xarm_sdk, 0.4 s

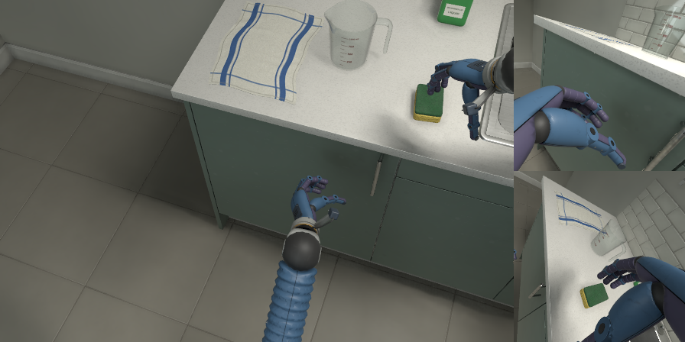R 795 -85 571, 0 0 -100, 100 0 0, 116, tips 15 -27 139, 23 111 142, 6 111 142, -11 111 137. L 877 136 274, 23 -84 -50, -97 -26 0, 52, tips 15 -8 144, 23 -75 142, 6 -75 142, -10 -76 137. Camera 307 515 1449, 51 -17 -84, -40 -91 -6
right.set_servo_cartesian([795.3, -84.7, 571.3, -179.8, 0.1, 90.1])
right.set_gripper_position(850)
right.move_thumb(15.0, -27.0, 138.7)
right.move_index(23.1, 110.7, 142.2)
right.move_middle(6.1, 110.9, 142.1)
right.move_ring(-10.6, 111.5, 137.5)
left.set_servo_cartesian([877.4, 135.9, 274.1, -179.7, -60.3, -75.2])
left.set_gripper_position(378)
left.move_thumb(15.2, -8.4, 143.8)
left.move_index(23.2, -75.0, 142.2)
left.move_middle(6.1, -74.9, 142.1)
left.move_ring(-10.4, -75.7, 137.5)

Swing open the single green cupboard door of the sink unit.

right.set_servo_cartesian([795.4, -85.2, 571.1, -179.9, 0.1, 90.0])
left.set_servo_cartesian([867.9, 76.6, 259.4, -179.6, -60.3, -75.2])
left.set_gripper_position(377)
left.move_thumb(14.3, -7.2, 144.2)
left.move_index(23.2, -75.3, 142.2)
left.move_middle(6.1, -75.0, 142.1)
left.move_ring(-10.4, -75.2, 137.4)
